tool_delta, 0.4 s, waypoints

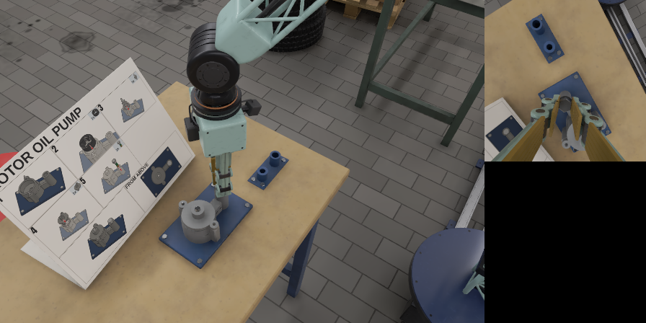R -45 763 563, 0 100 0, 28 0 -96, 24. Camera 862, 0 77 63, 100 0 0

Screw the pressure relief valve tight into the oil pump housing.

R500501500500500502513
